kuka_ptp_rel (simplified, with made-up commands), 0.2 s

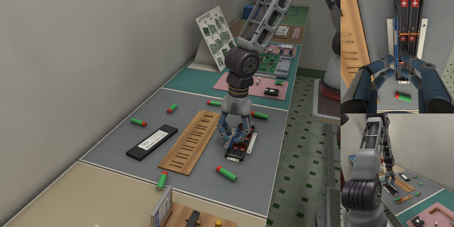R joints -50 37 113 1 29 -133, 610 390 41, 0 1 -100, -100 -3 0, 15, tips 18 -15 147, 18 16 146, -18 15 146, -18 -15 147. Torso joints 408. Base. Camera 459 1222 583, 36 -80 -49, -91 -41 0

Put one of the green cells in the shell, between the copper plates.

PTP_REL {A1 -0.01, A2 -0.79, A3 -0.01, A4 -0.03, A5 0.80, A6 0.04}
